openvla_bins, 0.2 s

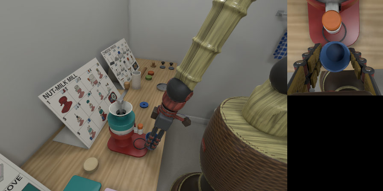R 36 187 616, -27 74 61, 25 -56 79, 54. Base. Camera 574, 3 -82 -57

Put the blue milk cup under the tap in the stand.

120 126 130 128 128 128 82 128 128 128
